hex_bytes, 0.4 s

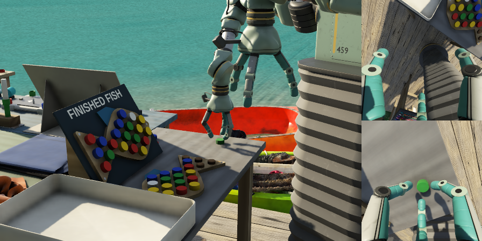R 135 563 1644, 0 100 0, 100 0 10, 44, tips 0 -30 147, 26 15 146, -26 15 146. L 170 260 1041, 0 100 0, -58 0 81, 142, tips 0 82 147, 71 -41 147, -71 -41 147. Base. Camera 601, 0 30 95, 100 1 0

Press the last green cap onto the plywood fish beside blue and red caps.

80C7FB7F9800800800AF18008008008008008008008008008067FF803800800800000800800800800800800800800800800800800
